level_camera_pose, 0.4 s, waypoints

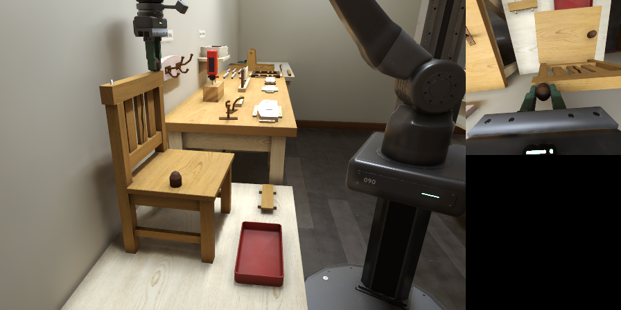R -213 91 901, 0 100 0, -16 0 -99, 27. Base. Camera 531, 0 37 93, 100 -1 0
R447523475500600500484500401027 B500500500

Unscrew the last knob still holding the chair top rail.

R447523475500600500568500427017
